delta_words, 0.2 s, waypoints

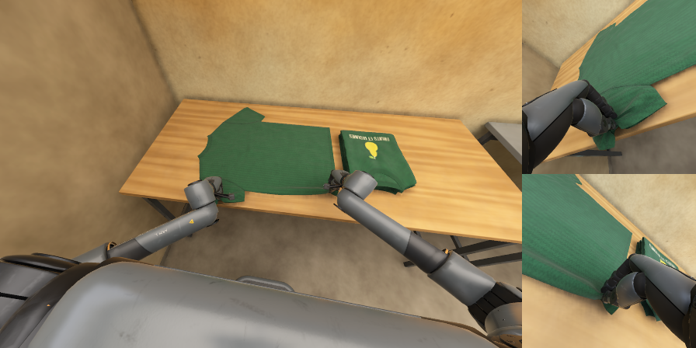R 302 645 390, -1 100 0, 16 1 99, 0, tips 14 38 124, 24 51 125, 6 53 126, -13 48 121. L -174 644 355, -1 100 -2, 9 -2 -100, 0, tips 14 -38 124, 24 -51 125, 6 -53 125, -13 -48 121. Base. Head 9 54. Camera 681, 0 81 58, 100 0 0

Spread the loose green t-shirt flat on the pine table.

R left 6 up 1 near 9 tipaway 0t509544475i498474486m500485492r500500500 L left 5 up 2 near 8 tipaway 0t509459478i498526486m500514492r500499500 B500500500
